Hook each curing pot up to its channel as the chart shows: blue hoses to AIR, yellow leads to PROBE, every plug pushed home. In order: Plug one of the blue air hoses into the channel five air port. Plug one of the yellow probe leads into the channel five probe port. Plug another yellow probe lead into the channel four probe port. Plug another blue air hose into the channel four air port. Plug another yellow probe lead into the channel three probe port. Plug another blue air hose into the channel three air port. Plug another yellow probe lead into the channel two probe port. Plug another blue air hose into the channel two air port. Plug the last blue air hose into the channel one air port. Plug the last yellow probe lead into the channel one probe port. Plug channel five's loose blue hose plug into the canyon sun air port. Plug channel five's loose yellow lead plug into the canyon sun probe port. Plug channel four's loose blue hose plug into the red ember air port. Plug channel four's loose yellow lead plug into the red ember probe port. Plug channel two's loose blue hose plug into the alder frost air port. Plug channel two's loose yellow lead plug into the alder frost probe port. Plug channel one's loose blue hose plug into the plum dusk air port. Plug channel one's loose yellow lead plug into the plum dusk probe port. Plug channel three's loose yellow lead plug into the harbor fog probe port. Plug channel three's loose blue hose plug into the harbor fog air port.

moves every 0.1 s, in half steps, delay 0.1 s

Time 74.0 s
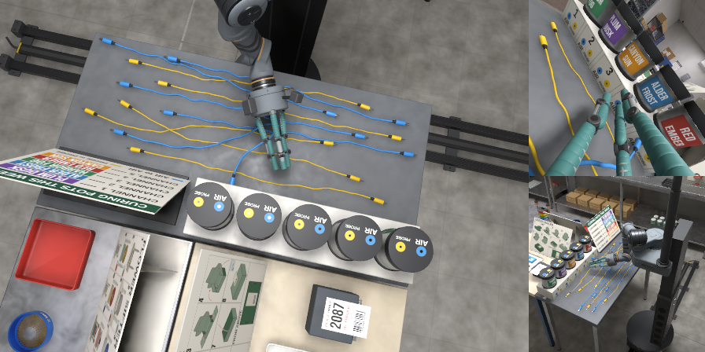C578 R520740307531532410513405471024e491658370

R575502479506462506500e532476456
R576502477507462504500e535478454
R576502477507462504500
R579504476507464504500
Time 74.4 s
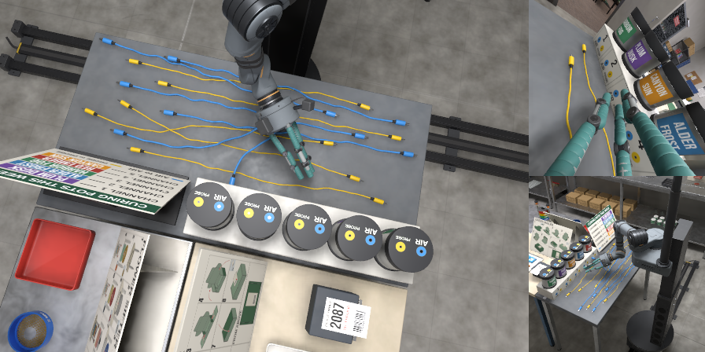C578 R536741303553538424525408471024e498654359

R579504476506464506500
R580504477506464506500
R580504477506464506500
R580504477507464504500
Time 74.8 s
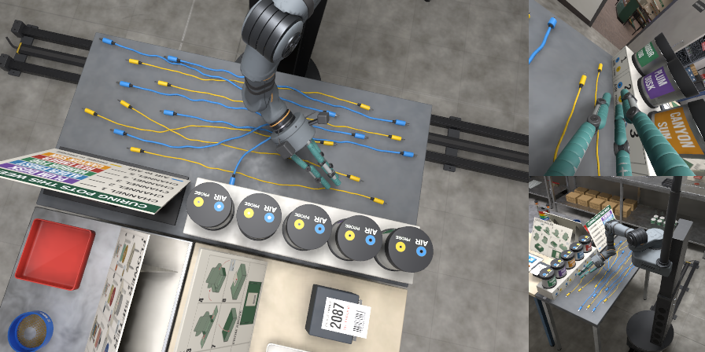C578 R554742297570544443537410475024e508651347

R578506478507464504500e555500458
R575508479506466506500e556508461
R567516481505470506500e549518465
R553528483505478504500e538532472
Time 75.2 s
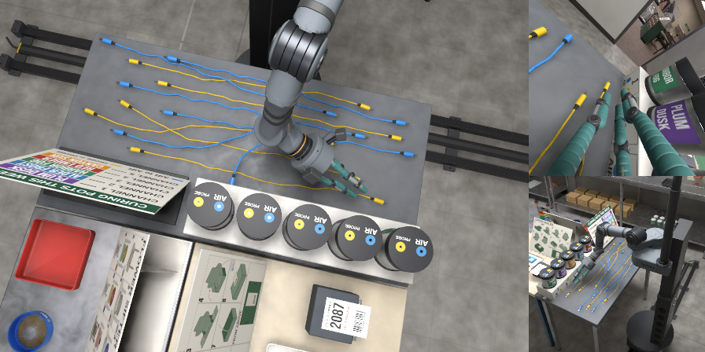C578 R570744292580549465545413482024e519653337

R537538488504488501500
R523542492500496500500
R511534497
R505522497499502502500
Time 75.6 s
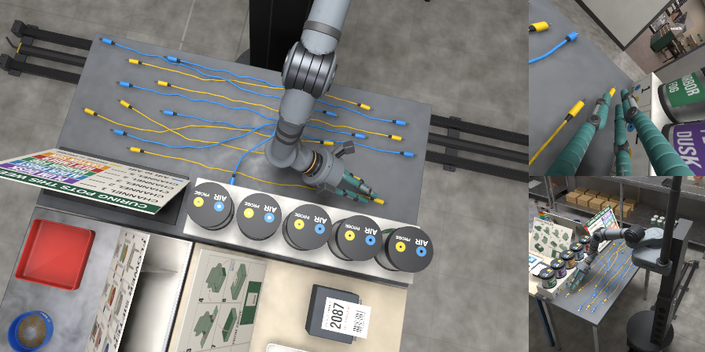C578 R576752291582549471546413483024e523662335

hold
R500504500
hold
hold
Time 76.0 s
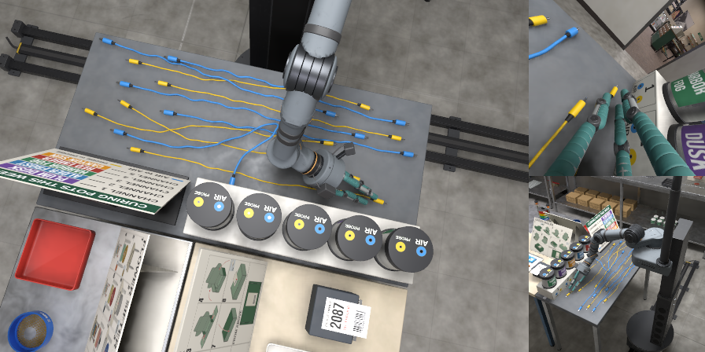C578 R576753290581550471547413483024e524663335

hold
R504502499
R509502499500498500500
R513502498
R511502497
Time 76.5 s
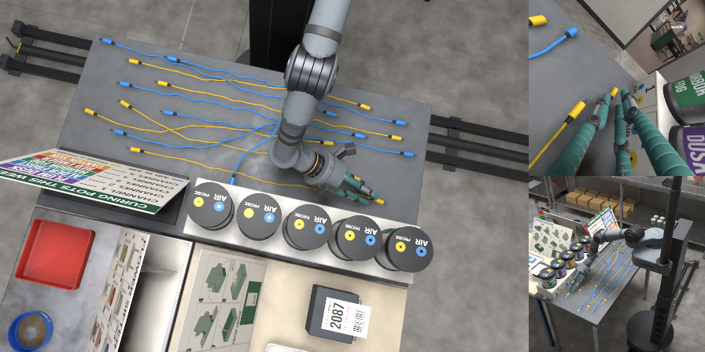C578 R578754290582550471547413483024e525663335

R511504497
R511502499
R511502499500498500500
R509506499
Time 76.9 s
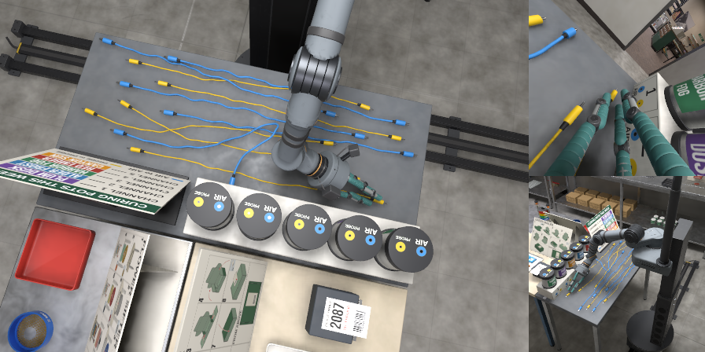C578 R580754290582550472547413484024e527664335

R507508496
R507510498
R507508498
R505508497
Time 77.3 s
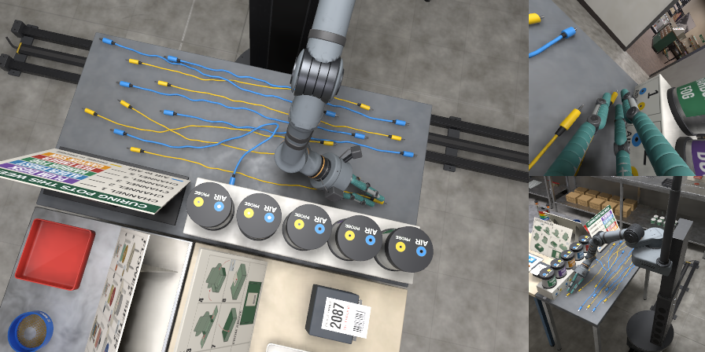C578 R582756289582550472547413484024e528666335

R505510497
R507510498
R507508496
R507508498
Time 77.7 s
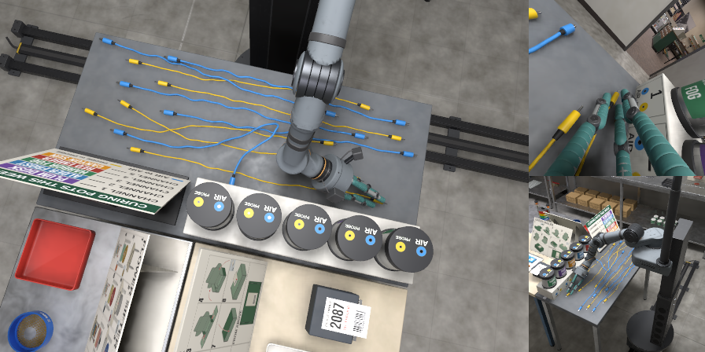C578 R583758289582550472547413484024e529668335

R499500502
hold
R500500500
hold
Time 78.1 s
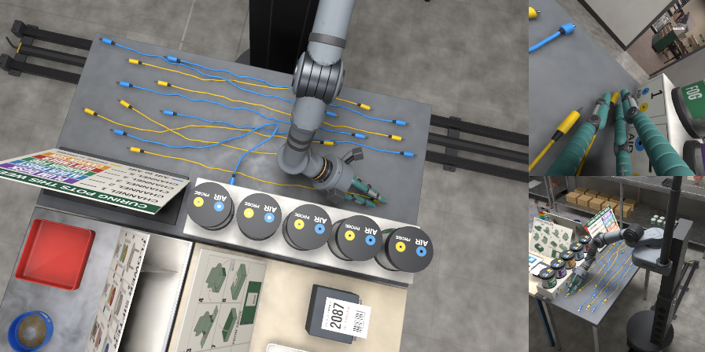C578 R583758289582550472547413484024e528668335

hold
hold
R500502500
R500506500500500500476
R500508500
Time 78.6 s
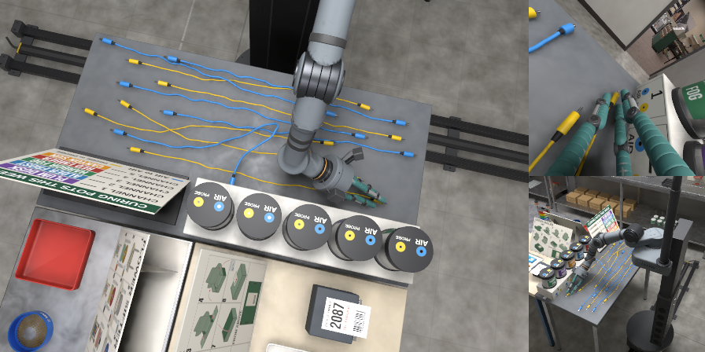C578 R583758289582550472547413484024e529668335

R500510500
hold
hold
hold
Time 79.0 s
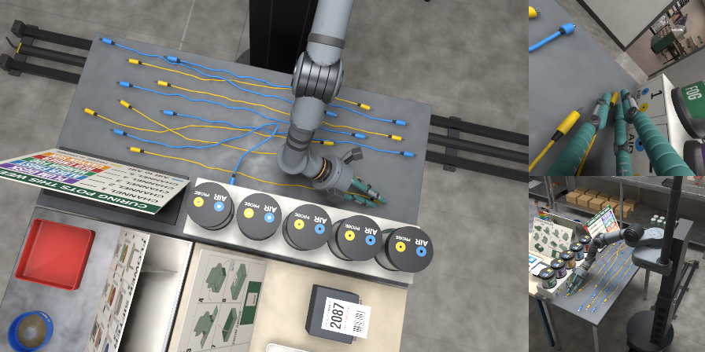C578 R583758289582549472547413485023e528669335

hold
hold
hold
hold
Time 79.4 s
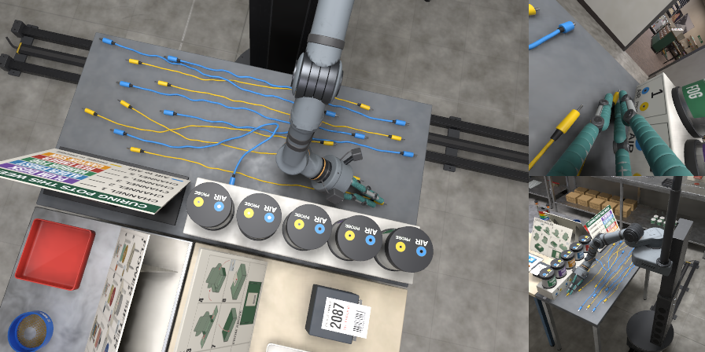C578 R583758288582549472547413485016e528669335

hold
hold
hold
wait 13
R503496503
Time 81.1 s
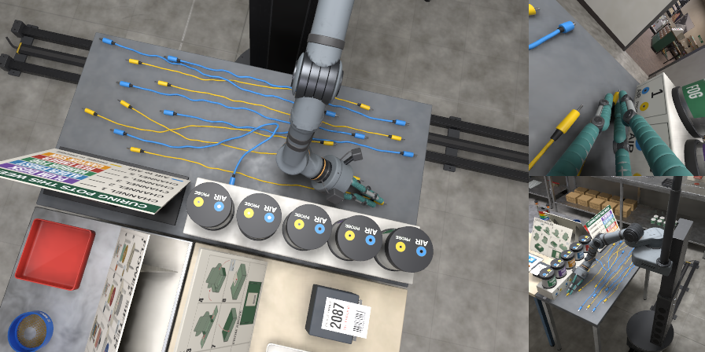C578 R583758288582549472547413484015e528669335

R501482502
R493462502500504500500
R482450505500508500500
R465450512502516501500
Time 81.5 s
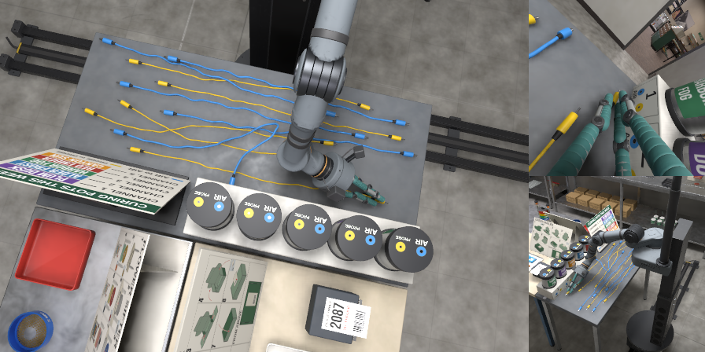C578 R581752289581550469547414482015e528660334

R449458518502524501500e474446523
R433470519501530498500
R424480523499534498500
R420484523500536500500
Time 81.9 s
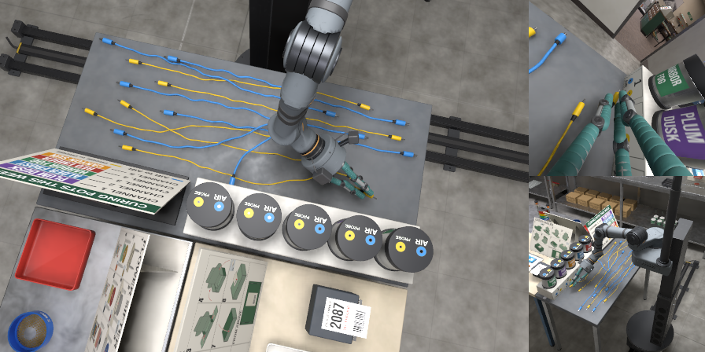C578 R568744294572551452542414472015e520650341

R419484525500536500500
R419486525500536500500
R419486525500538500500
R419484525500538500500
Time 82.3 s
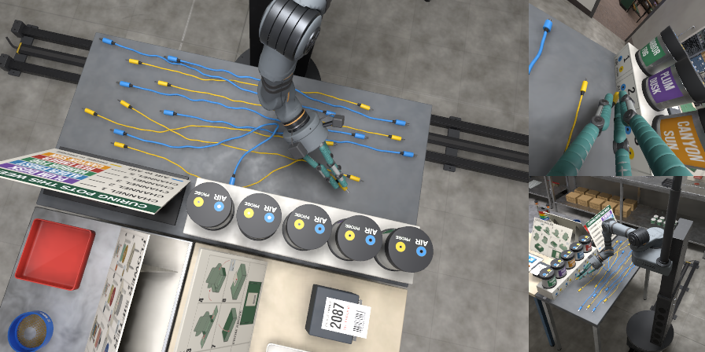C578 R550741299556551434533414461015e510645350

R419484525500538500500
R415486524500536500500
R413490524500536500500
R407496524500536500500e475496555
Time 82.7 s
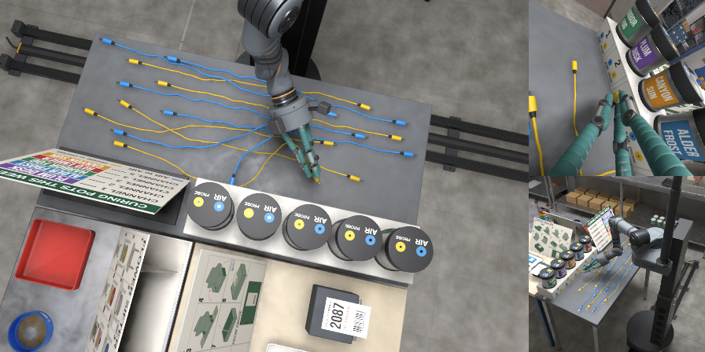C578 R532738305535551421521414454015e501642358

R401500522498534499500e472502558
R399504523498534499500e463506547
R393508522500534500500e457508539
R391512521500534500500
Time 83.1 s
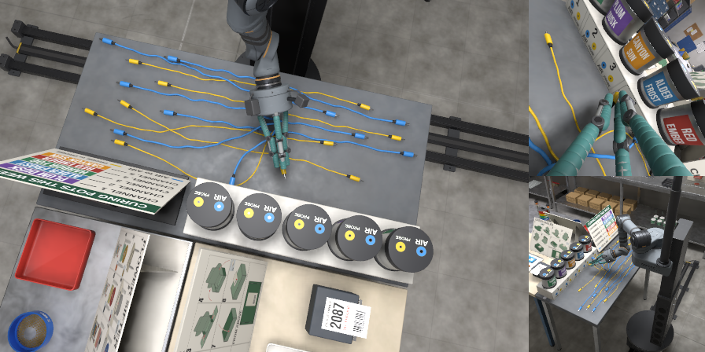C578 R510738310515550415509413451015e494643369

R391510521502534501500e456510528
R395510522501532502500e459512525
R397512521499532502500
R408518514500528500500
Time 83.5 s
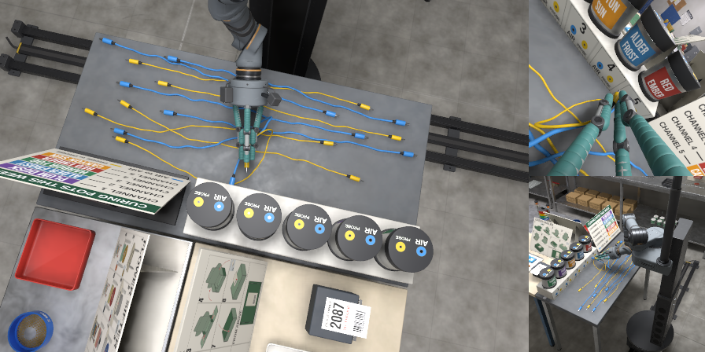C578 R487741315493550414497413450015e485646376

R425526506500522500500
R448532492502516501500
R469536484502510501500
R488530486
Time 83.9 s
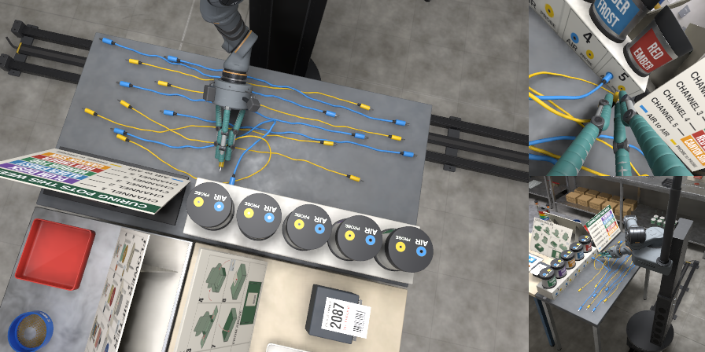C578 R475747314483550415491414451015e483651375

R495520490
R499510496
hold
hold
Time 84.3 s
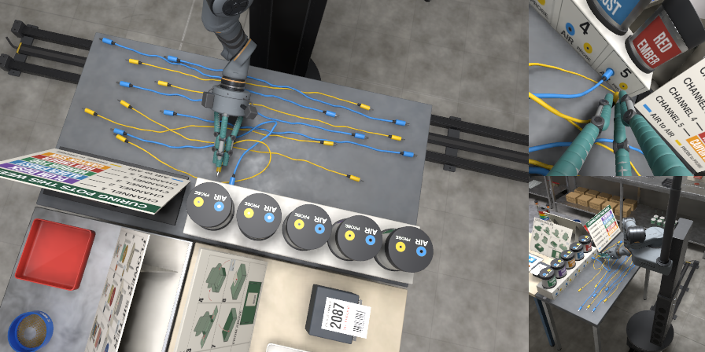C578 R474750313483550415491414450015e484654374

hold
hold
hold
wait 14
R492502485498502499500
